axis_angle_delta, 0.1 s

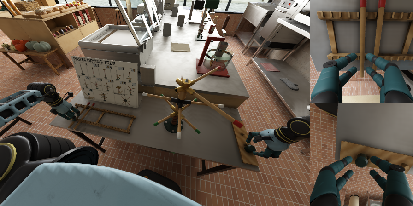R 445 -370 848, 0 0 -100, 92 39 0, 39, tips 19 -28 131, 19 28 131, -19 28 131, -19 -28 131. L 244 614 832, 0 -1 -100, 14 -99 0, 20, tips 18 18 131, 19 -18 131, -19 -18 131, -19 18 131. Base. Camera 123 29 1371, 58 23 -78, 37 -93 0

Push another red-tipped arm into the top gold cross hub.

right position: 0.0 0.0 0.0; rotation: 0.95 0.27 -0.14 0.1; gripper: 3.9; thumb: 0.0 0.0 0.0; index: 0.0 0.0 0.0; middle: 0.0 0.0 0.0; ring: 0.0 0.0 0.0
left position: 0.1 0.1 -0.3; rotation: 0.84 -0.47 -0.26 0.4; gripper: 2.0; thumb: 0.0 0.0 0.0; index: 0.0 0.0 0.0; middle: 0.0 0.0 0.0; ring: 0.0 0.0 0.0
base: 0.0 0.0 0.0
